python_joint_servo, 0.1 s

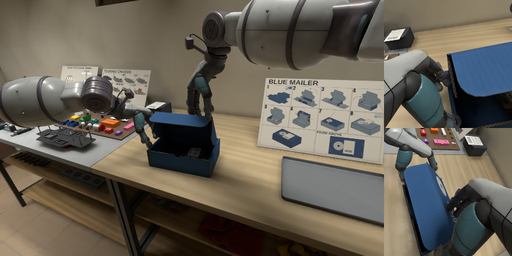R joints 87 40 -80 102 81 -73 14, 640 -58 1057, -27 -15 -95, 63 72 -29, 79, tips 21 10 153, 29 112 155, 6 105 154. L joints 51 53 -59 120 32 -64 83, 622 136 941, 4 -39 -92, -98 -20 4, 64, tips 22 -15 153, 30 -100 154, 6 -100 155. Torso joints 550. Base. Camera 116 -264 1279, 82 38 -43, 40 -92 -4
right.servo_j([1.526, 0.697, -1.391, 1.784, 1.409, -1.269, 0.253])
right.gripper.move(0.079)
right.move_thumb(0.021, 0.010, 0.153)
right.move_index(0.029, 0.112, 0.155)
right.move_middle(0.006, 0.105, 0.154)
left.servo_j([0.889, 0.922, -1.031, 2.087, 0.554, -1.111, 1.456])
left.gripper.move(0.064)
left.move_thumb(0.022, -0.015, 0.153)
left.move_index(0.030, -0.100, 0.154)
left.move_middle(0.006, -0.100, 0.155)
torso.move(0.550)
base.move(0.000, 0.000, 0.000)

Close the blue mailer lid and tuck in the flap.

right.servo_j([1.532, 0.685, -1.396, 1.812, 1.345, -1.289, 0.440])
right.gripper.move(0.073)
right.move_thumb(0.021, 0.012, 0.153)
right.move_index(0.030, 0.108, 0.155)
right.move_middle(0.006, 0.104, 0.155)
left.servo_j([0.872, 0.917, -1.039, 2.084, 0.502, -1.097, 1.467])
left.gripper.move(0.065)
left.move_thumb(0.016, -0.015, 0.154)
torso.move(0.549)
